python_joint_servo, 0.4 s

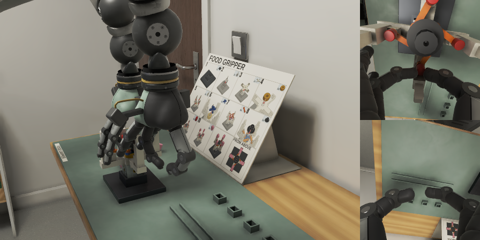R joints 129 58 -127 132 -75 12 53, 402 -290 183, 1 0 -100, -28 96 0, 14, tips 0 -17 129, 23 102 129, 0 15 131, -23 102 129. L joints 107 2 -110 104 -68 12 14, 430 -46 130, 0 1 -100, 100 6 0, 7, tips 0 14 129, 23 -77 145, 0 -11 131, -23 -77 145. Torso joints 780. Base. Camera 172 -856 479, 40 86 -32, 90 -43 -4
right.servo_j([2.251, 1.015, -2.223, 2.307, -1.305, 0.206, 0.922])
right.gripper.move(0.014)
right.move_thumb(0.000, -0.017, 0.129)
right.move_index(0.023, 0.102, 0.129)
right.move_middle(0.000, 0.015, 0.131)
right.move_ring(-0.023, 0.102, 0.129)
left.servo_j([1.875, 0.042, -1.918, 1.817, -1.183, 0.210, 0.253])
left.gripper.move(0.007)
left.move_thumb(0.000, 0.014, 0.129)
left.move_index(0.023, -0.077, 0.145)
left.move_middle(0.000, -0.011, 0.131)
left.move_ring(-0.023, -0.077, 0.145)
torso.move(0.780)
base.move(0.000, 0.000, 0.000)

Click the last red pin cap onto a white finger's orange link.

right.servo_j([2.250, 1.013, -2.223, 2.305, -1.304, 0.206, 0.921])
right.move_ring(-0.023, 0.102, 0.130)
left.servo_j([1.861, 0.042, -1.933, 1.815, -1.165, 0.193, 0.249])
left.gripper.move(0.000)
left.move_thumb(0.000, 0.001, 0.120)
left.move_middle(0.000, 0.011, 0.116)
